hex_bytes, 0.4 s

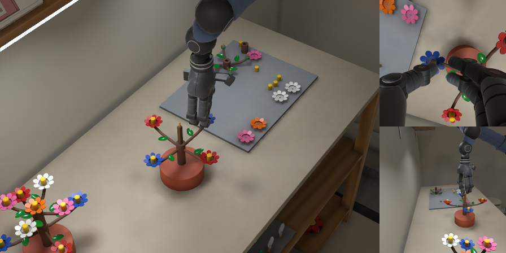R 3 1211 1249, 1 100 1, -31 1 -95, 15, tips 0 -19 178, 15 18 178, -15 18 178. Base. Camera 1390, -2 71 70, 100 3 0

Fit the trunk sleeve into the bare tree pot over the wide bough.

8096C668C800800800D4A8008227E480080080080080D800800800800
